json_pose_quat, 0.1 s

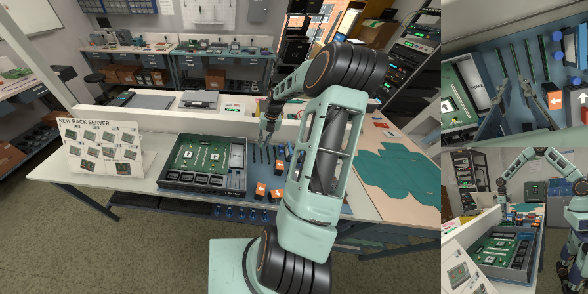R 563 -111 116, 0 0 -100, -15 -99 0, 18. Base. Head -1 47. Camera -1 134 697, 68 -1 -73, -2 -100 0
{"arm": {"position": [0.563, -0.111, 0.116], "rotation": [0.002, -0.997, 0.073, 0.000], "gripper": 0.018}, "base": [0.000, 0.000, 0.000], "head": [-0.018, 0.820]}

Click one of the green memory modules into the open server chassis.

{"arm": {"position": [0.567, -0.150, 0.100], "rotation": [0.000, -0.997, 0.074, -0.001]}}
